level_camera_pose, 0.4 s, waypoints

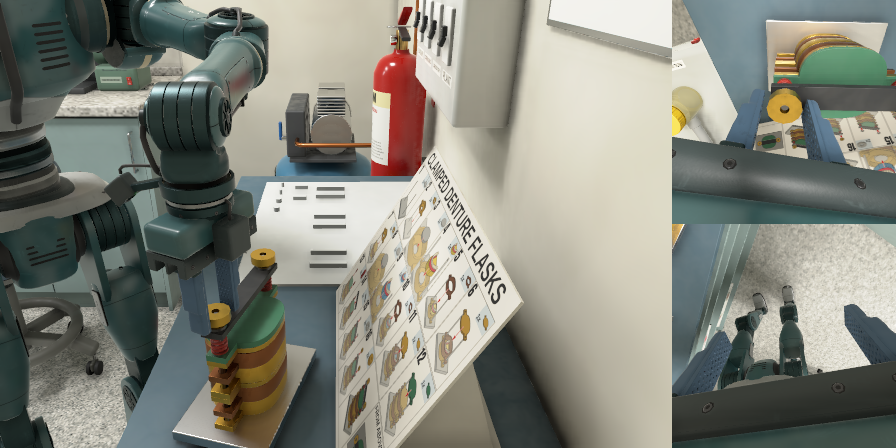R -446 122 488, 0 100 0, -76 0 -65, 110. L -130 328 474, 1 100 0, 46 -1 89, 38. Base. Camera 1347, 0 43 90, 100 0 0
R388531372500600500424500435110 L468582369501600500546499589038 B500500500

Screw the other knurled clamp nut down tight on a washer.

R388530372 L468582369501600500456500590038
